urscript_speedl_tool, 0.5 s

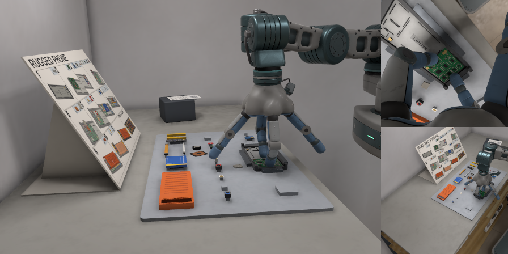R 158 259 751, 1 100 0, 3 0 -100, 36, tips 0 -28 157, 118 0 144, 0 27 157, -118 0 144. Camera 286, -1 24 97, 100 4 0

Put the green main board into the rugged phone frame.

speedl(in_tool([0.000, -0.007, -0.015, 0.01, -0.01, 0.00]), a=5)
rq_move(186)
set_thumb([0.000, 0.000, 0.000])
set_index([0.004, 0.000, -0.003])
set_middle([0.000, 0.005, 0.000])
set_ring([-0.004, 0.000, -0.003])
